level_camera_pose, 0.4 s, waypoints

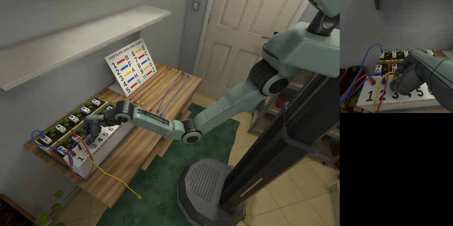R -326 659 440, -40 82 -41, -67 5 74, 11, tips 20 35 148, 21 78 150, 9 53 82, -14 48 74. Base. Camera 1613, 6 72 69, 100 -9 0
R419665360460582459433505574011t500500500i500500500m500500500r500500500 B500500500

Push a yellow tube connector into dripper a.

R431652366460582459434505575013t499498501i500501500m499499506r500500506
